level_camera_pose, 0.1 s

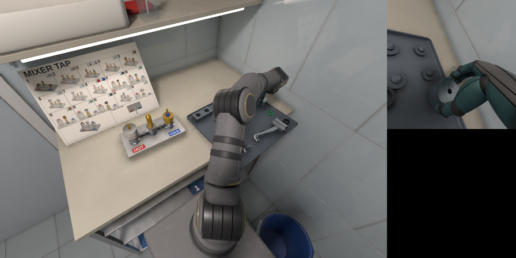R 329 554 654, 0 100 0, 36 0 93, 45, tips 13 11 105, 20 68 106, 6 68 105. Base. Head -34 50. Camera 592, 0 77 64, 100 0 0
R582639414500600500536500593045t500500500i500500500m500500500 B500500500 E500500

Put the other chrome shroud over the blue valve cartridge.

R582634413500600500535500594030t501513498i499492499m500492498 E499500
